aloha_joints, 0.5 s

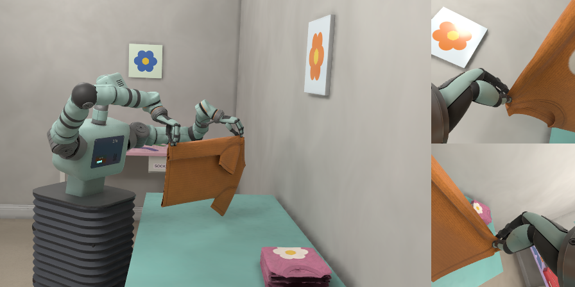R joints 137 55 -92 110 -137 106 -125, 518 -79 387, 21 -17 -96, 97 -11 23, 0, tips 15 28 105, 18 41 105, 3 39 105. L joints 63 75 -17 115 73 -102 67, 584 347 386, 45 31 -84, -89 5 -46, 0, tips 12 -34 105, 18 -45 105, 4 -38 106. Torso joints 193. Base. Camera 1560 -1595 656, -49 86 -14, 87 50 4
[1.105, 1.310, -0.302, 2.004, 1.269, -1.779, 1.165, 0.00, 0.012, -0.034, 0.105, 0.018, -0.045, 0.105, 0.004, -0.038, 0.106, 2.389, 0.952, -1.610, 1.928, -2.383, 1.843, -2.181, 0.00, 0.015, 0.028, 0.105, 0.018, 0.041, 0.105, 0.003, 0.039, 0.105, 0.193, 0.000, 0.000, 0.000]

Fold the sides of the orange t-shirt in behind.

[1.192, 1.245, -0.388, 2.053, 1.233, -1.972, 1.385, 0.00, 0.018, -0.071, 0.082, 0.016, -0.022, 0.091, 0.005, -0.025, 0.097, 2.331, 1.003, -1.621, 1.844, -2.401, 1.701, -2.288, 0.00, 0.018, 0.066, 0.083, 0.014, 0.015, 0.089, 0.005, 0.026, 0.097, 0.193, 0.000, 0.000, 0.000]
